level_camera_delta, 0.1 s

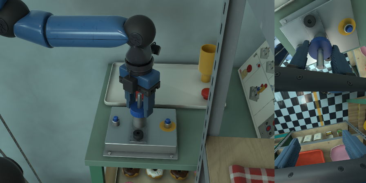R -160 520 209, 0 100 0, 9 0 100, 94. L 1 580 671, 0 100 0, 77 0 -64, 49. Base. Camera 682, -1 62 79, 100 1 0

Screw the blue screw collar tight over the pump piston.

R500500500 L500499499500558500490 B500500500
